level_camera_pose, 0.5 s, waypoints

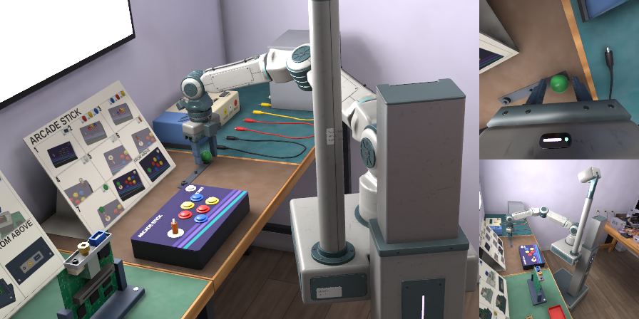R -176 842 1807, 1 100 1, 68 -1 73, 53. Base. Camera 867, -4 43 90, 100 9 0
R456710702501600501568499573053 B500500500

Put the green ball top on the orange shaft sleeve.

R456711702500600501568499573029
